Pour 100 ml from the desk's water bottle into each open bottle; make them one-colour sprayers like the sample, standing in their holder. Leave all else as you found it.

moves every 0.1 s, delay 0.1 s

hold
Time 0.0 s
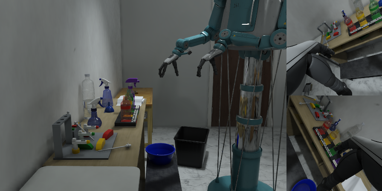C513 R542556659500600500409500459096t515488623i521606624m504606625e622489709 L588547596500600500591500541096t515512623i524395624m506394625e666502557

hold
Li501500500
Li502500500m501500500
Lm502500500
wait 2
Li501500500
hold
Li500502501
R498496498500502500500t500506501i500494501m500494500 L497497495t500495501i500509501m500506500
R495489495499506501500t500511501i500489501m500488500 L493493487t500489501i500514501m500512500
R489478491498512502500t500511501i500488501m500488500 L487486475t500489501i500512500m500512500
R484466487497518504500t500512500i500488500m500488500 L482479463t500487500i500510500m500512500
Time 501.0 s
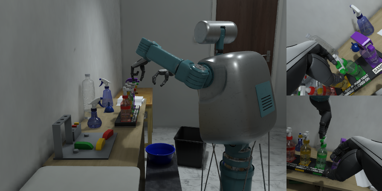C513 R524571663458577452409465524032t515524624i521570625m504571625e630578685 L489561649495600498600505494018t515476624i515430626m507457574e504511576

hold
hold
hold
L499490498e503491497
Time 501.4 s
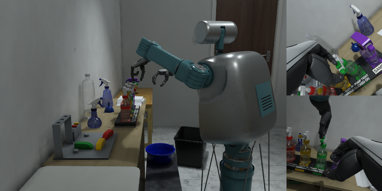C513 R524571663458577452409465524032t515524624i521570625m504571625e630578685 L489561649495600498600505494018t515476624i515430626m507457574e504511576

L495480494t500503500i500498500e501488492
L482478479501500500500e489489475
L467483464502500499500t500502500i500498500e477494460
L458487453503500499500e473496448
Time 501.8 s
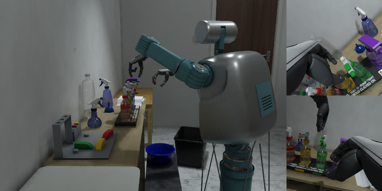C513 R524571663458577452409465524032t515524624i521570625m504571625e630578685 L482553641496600499600504494021t515479624i515428626m507457574e500507566

L456488450503499499500e475500444
L456493449503499499500e478506444
L455498450503499499500e482510445
L455504450503500499500e486513446
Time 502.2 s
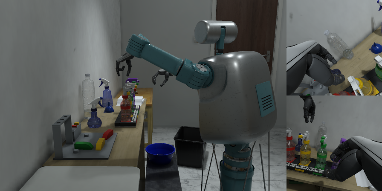C513 R524571663458577452409465524032t515524624i521570625m504571625e630578685 L465550619497600505600503495021t515479624i515428626m507457574e492509542

L455508450503500499500
L456514450503499499500
L457520451503499499500
L458526453e498525459
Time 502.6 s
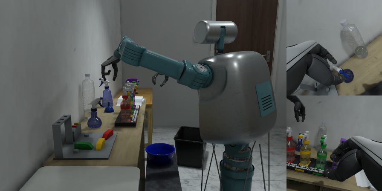C513 R524571663458577452409465524032t515524624i521570625m504571625e630578685 L447555598498600509600502496021t515479624i515428626m507457574e489518521

L459529454502499500500e501523463
L461533456503499500500e503523466
L462536457503499499500e504523470
L463539458503500499500e504522475
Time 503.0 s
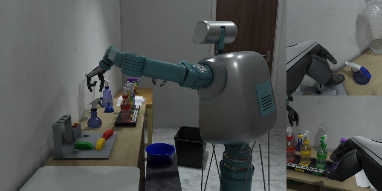C513 R524571663458577452409465524032t515524624i521570625m504571625e630578685 L431569579499599513600501497021t515479624i515428626m507457574e490528507

L464539460
L466539462502499500500
L468537465502499500500
L476529473502500500500
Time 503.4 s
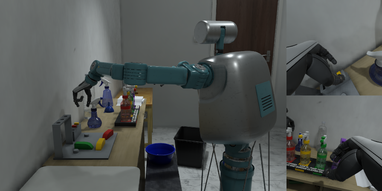C513 R524571663458577452409465524032t515524624i521570625m504571625e630578685 L417585563500599516600500497021t515479624i515428626m507457574e492535500

L484519482
L492509491
hold
L500500500500499500500
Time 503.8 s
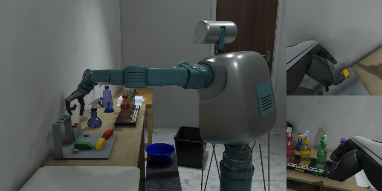C513 R524571663458577452409465524032t515524624i521570625m504571625e630578685 L413590557500599517600500497021t515479624i515428626m507457574e492537500

hold
hold
hold
hold
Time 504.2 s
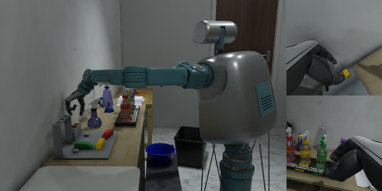C513 R524571663458577452409465524032t515524624i521570625m504571625e630578685 L413590558500599517600500497021t515479624i515428626m507457574e492537500

hold
hold
hold
hold
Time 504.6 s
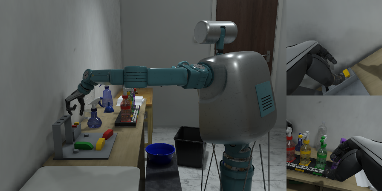C513 R524571663458577452409465524032t515524624i521570625m504571625e630578685 L413590558500599517600500497021t515479624i515428626m507457574e492537500

L500507501
L499515502
L498520503
L498520503501500500500
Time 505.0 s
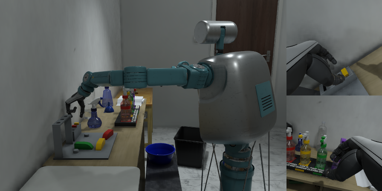C513 R524571663458577452409465524032t515524624i521570625m504571625e630578685 L412595558500599517600500497021t515479624i515428626m507457574e491538501

L499517503
L500514502
L500511502
L500509502
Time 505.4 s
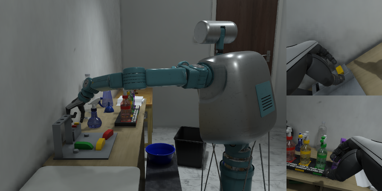C513 R524571663458577452409465524032t515524624i521570625m504571625e630578685 L412601559500598518600500497021t515479624i515428626m507457574e490539502

L500505501
hold
hold
Lt500497500i500504500
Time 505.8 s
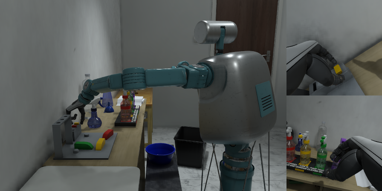C513 R524571663458577452409465524032t515524624i521570625m504571625e630578685 L412603560500598518600500498021t515479624i515428626m507457574e490540503

Lt500495500i500506500
Lt500495500i500506500
Lt500495500i500506500
Lt500496500i500506500
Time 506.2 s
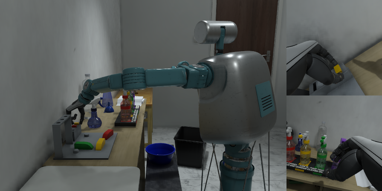C513 R524571663458577452409465524032t515524624i521570625m504571625e630578685 L412603560500598518600500497013t515473624i515434626m507457574e490540503

Lt500496500i500506500
Lt500496500i501506500
Lt500497499i501505498
Lt501491497i502510496m500500498
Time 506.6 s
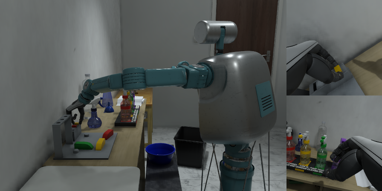C513 R524571663458577452409465524032t515524624i521570625m504571625e630578685 L412603560500598518600500497009t515472625i516438626m507457574e490540503

Lt501485495i502515494m500500497
Lt501484495m500500497
Lm500500497
Lm500500497
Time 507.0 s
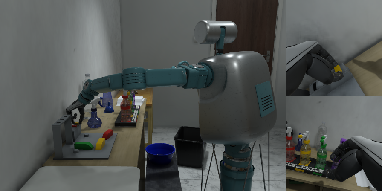C513 R524571663458577452409465524032t515524624i521570625m504571625e630578685 L412603560500598518600500498008t515471624i516439625m507456571e490540503

Lm500500497
Lm500500497
hold
Lm500500497
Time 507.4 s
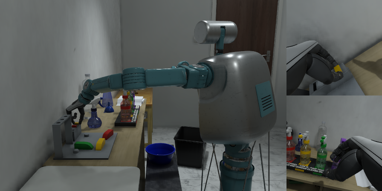C513 R524571663458577452409465524032t515524624i521570625m504571625e630578685 L412603560500598518600500498008t515471624i516439625m507456567e490540503

hold
Lm500500497
hold
hold
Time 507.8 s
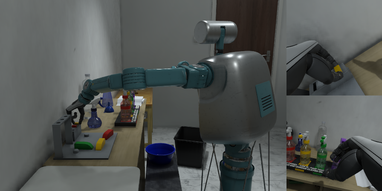C513 R524571663458577452409465524032t515524624i521570625m504571625e630578685 L412603560500598518600500497008t515471624i516439625m507456564e490540503

Lm500499498
hold
hold
hold
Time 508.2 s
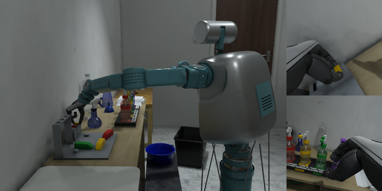C513 R524571663458577452409465524032t515524624i521570625m504571625e630578685 L412603560500598518600500497008t515471624i516439625m507455562e490540503

hold
hold
L500492500e500494500
L500484500
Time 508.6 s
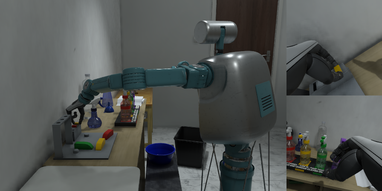C513 R524571663458577452409465524032t515524624i521570625m504571625e630578685 L412602560500598518600500498008t515471624i516439625m507455562e490539503

L500478500
L500477499
L500475500
L501474501
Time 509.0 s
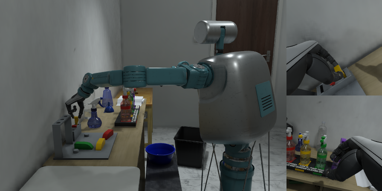C513 R524571663458577452409465524032t515524624i521570625m504571625e630578685 L412592560500598518600500498008t515471624i516439625m507455562e491537501

L504469503
L509465507500501499500
L521465518499502498500
L534467530499503497500
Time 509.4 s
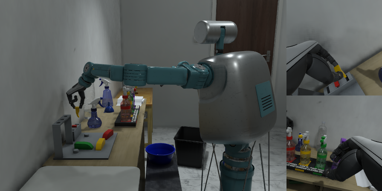C513 R524571663458577452409465524032t515524624i521570625m504571625e630578685 L417578563502598518600499496008t515471624i516439625m507455562e492534501

Re500500500 L542471537499503497500e499485508
L544474539499503497500
L545476539498502497500
L546477540498502498500
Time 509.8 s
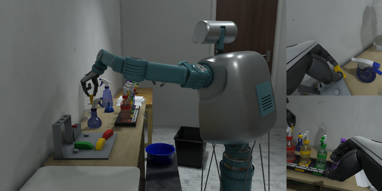C513 R524571663458577452409465524032t515524624i521570625m504571625e630578685 L434567580506599516600495493008t515471624i516439625m507455562e491528505

L547477540499502499500e497480523
L547478540499502499500e498479525
L547480540499501500500e499478529
L547481540500501501500e501477532
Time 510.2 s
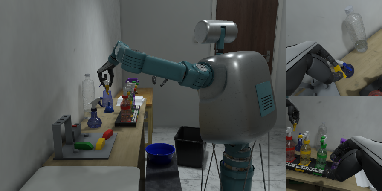C513 R524571663458577452409465524032t515524624i521570625m504571625e630578684 L453558597506599514599495491008t515471624i516439625m507455562e489519516

L547482540
L547482540501501502500
L546486539502500502500
L543490535502500502500e508482535
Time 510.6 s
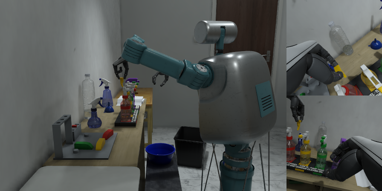C513 R524571663458577452409465524032t515524624i521570625m504571625e630578685 L472551614503599515599498490008t515471624i516439625m507455562e490511531

L533495527502500501500e508486528
L522498518502500501500
L510500509
hold
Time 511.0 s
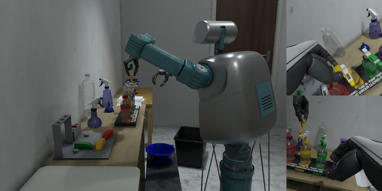C513 R524571663458577452409465524032t515524624i521570625m504571625e630578685 L482549623502598518600500490008t515471624i516439625m507455562e493507540

hold
hold
hold
hold
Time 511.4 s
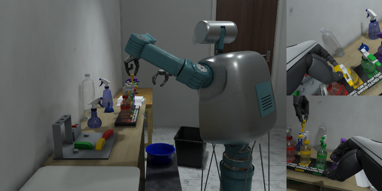C513 R524571663458577452409465524032t515524624i521570625m504571625e630578685 L482549623502598518600500490008t515471624i516439625m507455562e493507540

hold
hold
hold
hold
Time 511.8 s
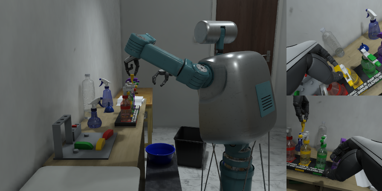C513 R524571663458577452409465524032t515524624i521570625m504571625e630578685 L482549623502598518599500490008t515471624i516439625m507455562e493507540

L500503501500499501500
L500507503
L500513503
L500518501t502484496
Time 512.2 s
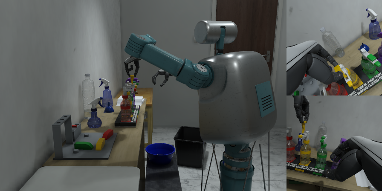C513 R524571663458577452409465524032t515524624i521570625m504571625e630578685 L482552624501598518600501491008t515471624i516439625m507455562e492508541

L500521499
L500521499501500500500
L500517500
L500514500
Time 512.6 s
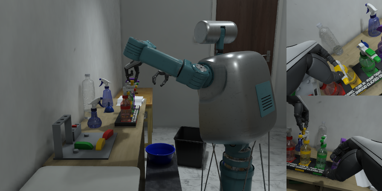C513 R524571663458577452409465524032t515524624i521570625m504571625e630578685 L482560624501598519600501491008t516471624i515439625m507455562e490511541

L500511500e500501502
L500508500t501488497i501511497
L500504500t500496499i500504499
Lt500501500i500499500
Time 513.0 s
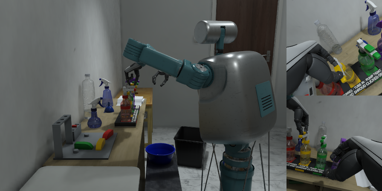C513 R524571663458577452409465524032t515524624i521570625m504571625e630578685 L482563624501598519600501491009t516471624i515438626m507455562e490512541

Lt500502500
Lt500502500i500499499
Lt500503500i500498500
Lt500505500i500494500m500500502
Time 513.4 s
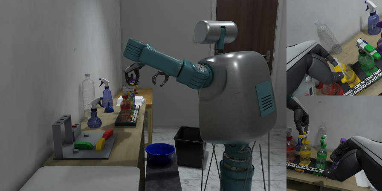C513 R524571663458577452409465524032t515524624i521570625m504571625e630578685 L482563624501598519600501491011t516472624i515436625m507455562e490512541

Lt500506500
Lt499505500m500502507
Lt499505500m500502508
L500500500t499504501i500498500m499501508
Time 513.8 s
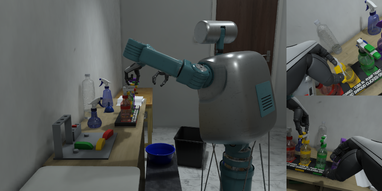C513 R524571663458577452409465524032t515524624i521570625m504571625e630578685 L482564624501598519600501491017t515477624i515432625m507457569e490512541

L503495500m499500503
L507490499t500499500i500501500m500499503
L513491499t501491499i501507499m500499501
L516496498t501485497i501513497m500500498
